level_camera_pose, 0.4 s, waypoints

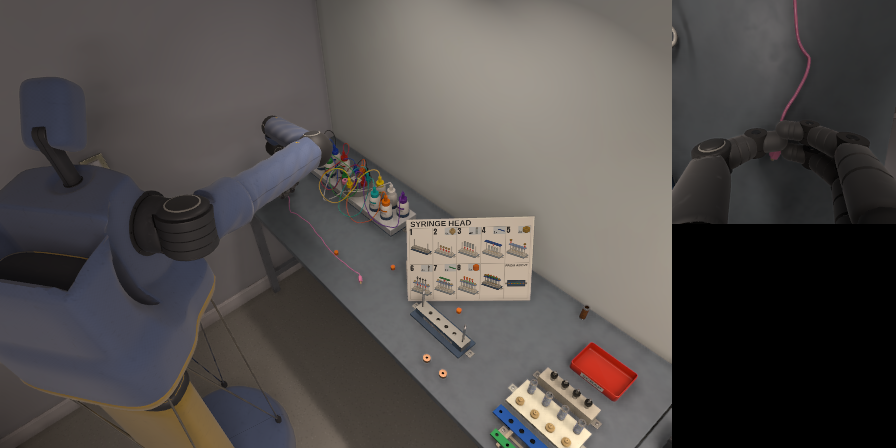R -373 1374 1609, 0 100 0, -87 0 -50, 0, tips 0 -7 159, 15 0 157, -15 7 162. Base. Camera 1402, -7 70 71, 99 10 0
R407844652500600500413500450000t500500500i500500500m500500500 B500500500

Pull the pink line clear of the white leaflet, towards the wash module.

R407846652t500520482i500487491m500480485
